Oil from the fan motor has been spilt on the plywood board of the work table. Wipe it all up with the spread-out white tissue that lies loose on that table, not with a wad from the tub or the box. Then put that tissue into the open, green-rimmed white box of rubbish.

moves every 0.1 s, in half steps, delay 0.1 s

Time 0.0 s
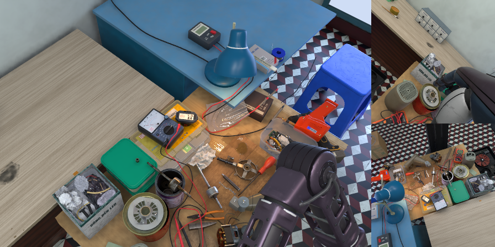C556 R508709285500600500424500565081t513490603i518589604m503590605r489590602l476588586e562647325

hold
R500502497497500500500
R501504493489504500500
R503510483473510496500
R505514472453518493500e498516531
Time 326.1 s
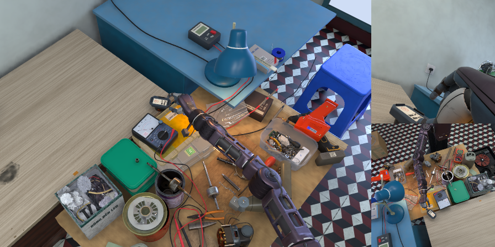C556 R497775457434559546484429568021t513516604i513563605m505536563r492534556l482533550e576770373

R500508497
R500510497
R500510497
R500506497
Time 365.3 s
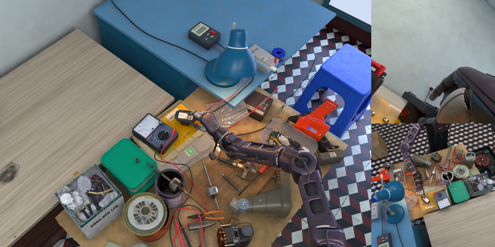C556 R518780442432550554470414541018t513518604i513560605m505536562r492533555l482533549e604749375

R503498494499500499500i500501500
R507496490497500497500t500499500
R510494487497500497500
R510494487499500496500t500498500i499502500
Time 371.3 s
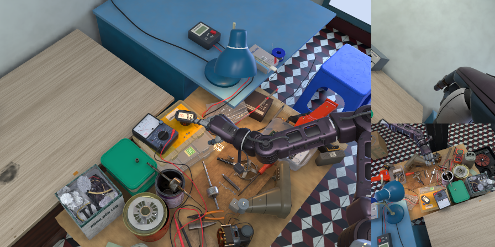C556 R522721389446576535438435544053t512495604i512584605m505536562r492533556l482533550e624683373

R498488425494492489500t500495499i500504499
R498490434496492490500
R499492446497494492500
R498496467
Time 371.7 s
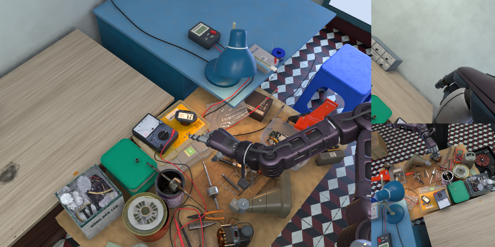C556 R522719375450581530431441542060t512490603i512589604m505536562r492533556l482533550e622681374

hold
hold
hold
R500498497
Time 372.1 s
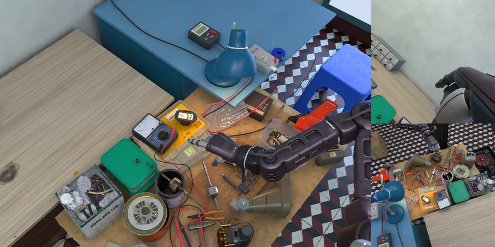C556 R522719373451582529430443542061t512489603i512589604m505536562r492533556l482533550e621680374

hold
hold
hold
hold
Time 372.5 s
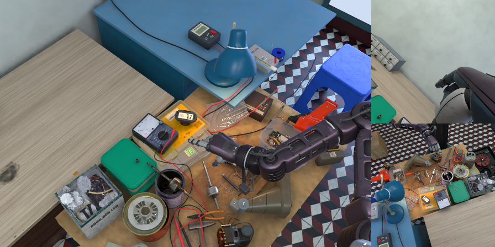C556 R522719373451582529430443542061t512489603i512589604m505536562r492533556l482533550e621680374

hold
hold
hold
hold
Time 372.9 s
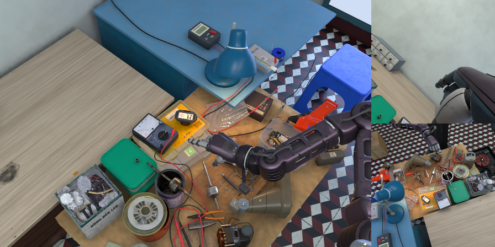C556 R522719373451582529430443542061t512489603i512589604m505536562r492533556l482533550e621680374

hold
hold
hold
hold
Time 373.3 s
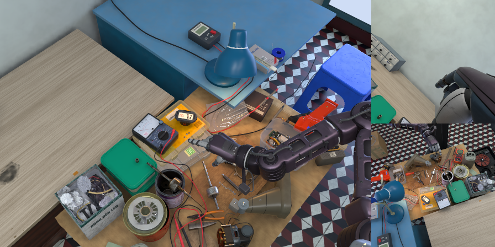C556 R522719373451582529430443542061t512489603i512589604m505536562r492533556l482533550e621680374

hold
hold
hold
hold
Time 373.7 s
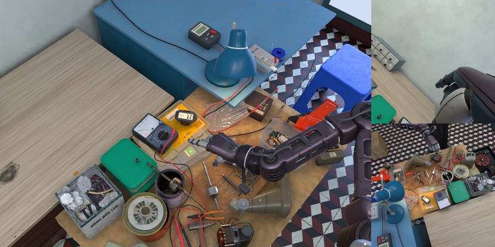C556 R522719373451582529430443542061t512489603i512589604m505536562r492533556l482533550e621680374

done
